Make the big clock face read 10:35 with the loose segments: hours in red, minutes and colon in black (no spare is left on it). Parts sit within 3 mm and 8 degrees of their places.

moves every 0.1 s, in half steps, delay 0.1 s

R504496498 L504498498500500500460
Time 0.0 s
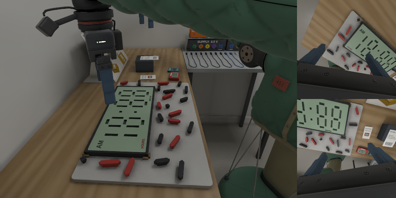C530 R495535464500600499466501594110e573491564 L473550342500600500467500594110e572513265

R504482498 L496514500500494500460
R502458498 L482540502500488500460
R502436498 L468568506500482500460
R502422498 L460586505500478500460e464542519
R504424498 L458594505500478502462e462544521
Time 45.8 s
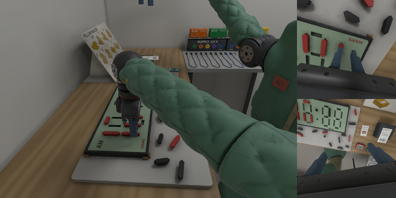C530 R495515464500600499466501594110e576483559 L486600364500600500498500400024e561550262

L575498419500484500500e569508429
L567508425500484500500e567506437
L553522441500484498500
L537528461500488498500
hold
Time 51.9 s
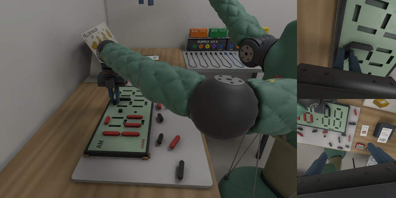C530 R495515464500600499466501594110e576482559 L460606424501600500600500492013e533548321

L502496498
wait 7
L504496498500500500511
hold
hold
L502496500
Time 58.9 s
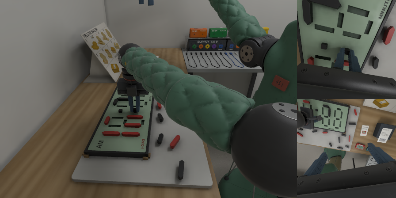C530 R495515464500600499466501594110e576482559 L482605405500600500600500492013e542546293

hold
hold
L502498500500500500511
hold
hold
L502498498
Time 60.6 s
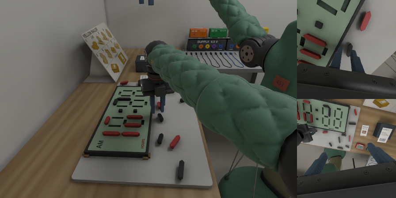C530 R496515464500600499466501594110e576483559 L505603397499600500597501522024e550542279

hold
L504498500500500500500
hold
L502500498
L502510498
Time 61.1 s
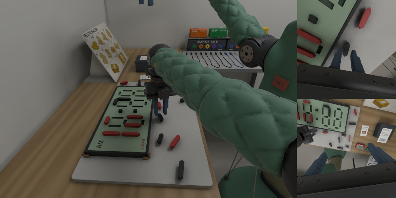C530 R495515464500600499466501594110e576483559 L507604396500600500597500525024e551543278

L502520498
L504518498
L502508498500500500476
L502502500
L502500500
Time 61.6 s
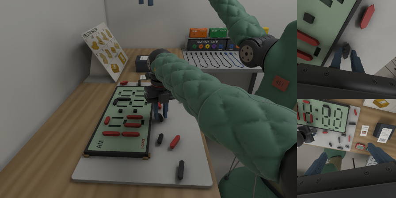C530 R495515464501600499466501594110e576483559 L507608396500600500597500525024e551545278

hold
hold
hold
L504480500
L502460502e500482504
L490448520500508502500e490476524
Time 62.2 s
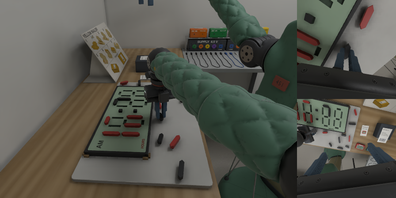C530 R495515464501600499466501594110e576483559 L507606396501600500597500525013e551545278

L479452540500518500500e477484544
L469470558500522500500e467498560
L461486567500524500500e461506571
L461498571500524500500e461510575
L463500569500524502500
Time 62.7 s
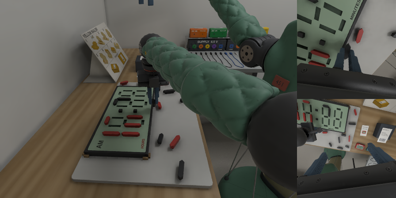C530 R495515464501600499466501594110e576482559 L499598410501600500600499508013e545540290

L469506556502522502500
L477512542502520502500
L490510522500512502500
hold
hold
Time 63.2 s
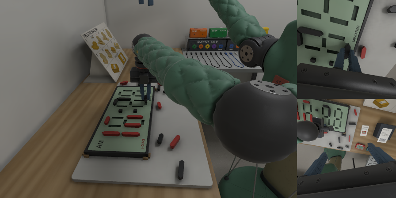C530 R495515464500600499466501594110e576482559 L493601421500600500600500492013e539543303

hold
L502506500
L500516500
L500518498
L502514498
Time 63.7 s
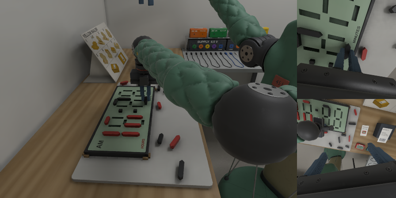C530 R495515464500600499466501594110e576482559 L493603421500600500600500493013e538544304

L504512498
L504510500
L502504500
hold
hold
L502500498500500500511
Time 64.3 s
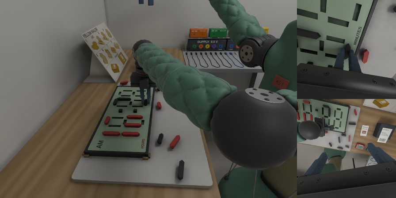C530 R495515464500600499466501594110e576482559 L493606421500600500600500493013e538546303

hold
hold
hold
hold
hold
L504488500
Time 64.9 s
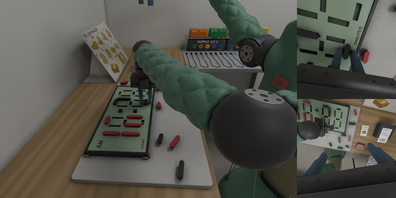C530 R495515464500600499466501594110e576482559 L493607421500600500600500493024e538546303

L502472500e500488506
L518466496502494500500
L548470491500484500500
L568490487500476500500
L568510487500474500500
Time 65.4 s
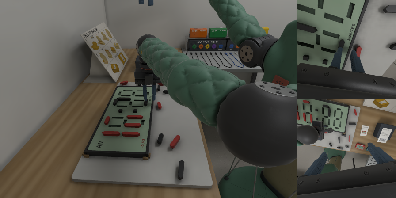C530 R495515464500600499466501594110e576482559 L499601420500600500600500500024e540543301

L552520489500480500500e504508486
L524510494500490500500e500504498
hold
hold
hold
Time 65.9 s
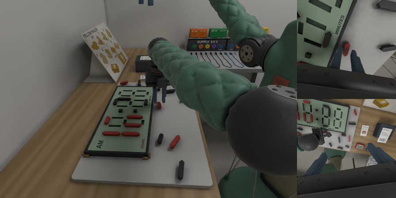C530 R495515464501600499466501594110e576482559 L507604418500600500599500512024e541542297

L504510496
L504522494
L502520494
L502508498500502500476
L502502500
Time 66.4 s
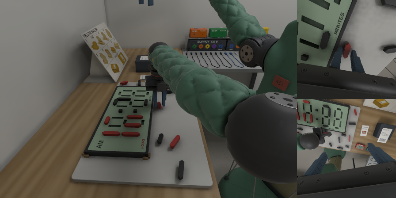C530 R495515464500600499466501594110e576482559 L507608418500600500599500512024e541544297

L502500500500500500500
hold
hold
hold
L502478498
L500458494
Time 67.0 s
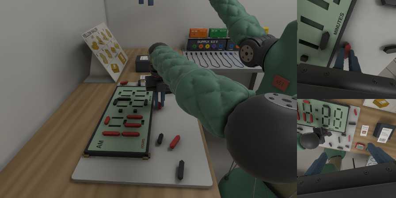C530 R495515464500600499466501594110e576482559 L507608418500600500599500511013e541545297

L488448474500504500500
L475454450500510500500e516488468
L463468425500514500500e523494454
L455486413500514500500
L453498409500514500500
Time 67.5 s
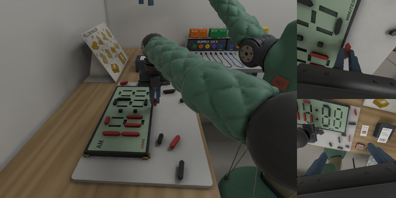C530 R495515464500600499466501594110e576482559 L501598406500600500600500504013e545540290

L455500413500514500500
L461506427500512500500
L471514446500510502500e510516478
L488510470500506502500
L498500490
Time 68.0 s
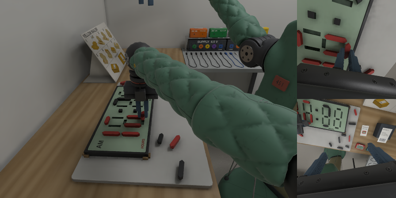C530 R495515464500600499466501594110e576483559 L490601388500600500600500493013e551545277

hold
hold
L502506498
L502516498
L502518500
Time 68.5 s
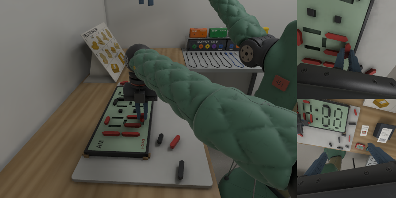C530 R495515464500600499466501594110e576482559 L490602387500600500600500493013e552545277

L502514500
L502510500
L502510500
L504506500
hold
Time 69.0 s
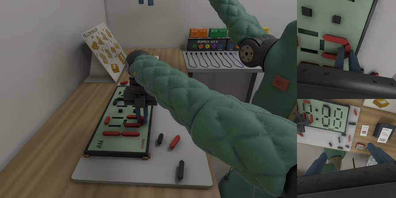C530 R495515464500600499466501594110e576482559 L490606387500600500600500493013e551547277

hold
hold
L502500498500502500511
hold
L502498498500500500500
hold
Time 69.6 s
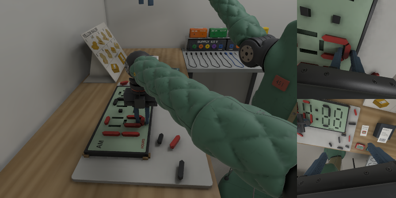C530 R495515464500600499466501594110e576482559 L490607387500600500600500492024e551548277

L502488500
L502474500
L512466486500504500500
L531466462500510500500e522490468
L549476437500516500500e541494443
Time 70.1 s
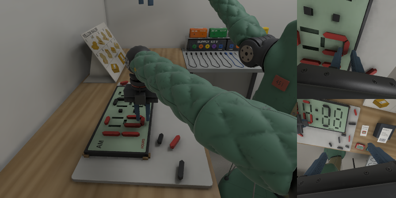C530 R495515464500600499466501594110e576482559 L491602385500600500600500490024e552546276

L561486421500518500500e553500429
L559504423500518500500
L549522437500518500500
L531526460500514500500
L514514482
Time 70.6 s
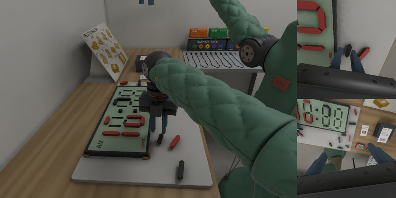C530 R496515464500600499466501594110e576483559 L505603368500600500597500475024e565547258

hold
hold
hold
L502510496
L502522496
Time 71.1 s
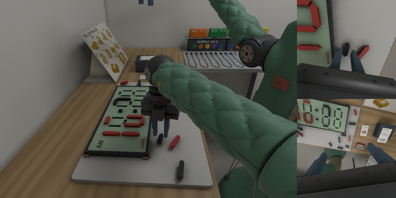C530 R495515464500600499466501594110e576483559 L505604367500600500596500473024e567548256

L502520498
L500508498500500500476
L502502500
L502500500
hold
